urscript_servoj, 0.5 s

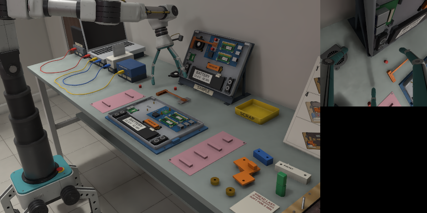R joints 81 42 -95 61 -111 86 -10, 633 -402 35, -2 -36 -93, -84 -50 21, 175, tips 0 -96 199, 83 48 199, -84 48 199. Torso joints 428. Base. Camera -231 -1670 680, 46 76 -46, 83 -56 -8
servoj([1.4114, 0.7350, -1.6509, 1.0689, -1.9306, 1.4964, -0.1788])
rq_move(0)
set_thumb([0.000, -0.096, 0.199])
set_index([0.083, 0.048, 0.199])
set_middle([-0.084, 0.048, 0.199])
set_torso([0.428])
set_base([0.000, 0.000, 0.0000])

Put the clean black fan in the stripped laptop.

servoj([1.4022, 0.7474, -1.6371, 1.0967, -1.9132, 1.4882, -0.1520])
set_thumb([0.000, -0.097, 0.199])
set_base([0.000, 0.000, -0.0002])
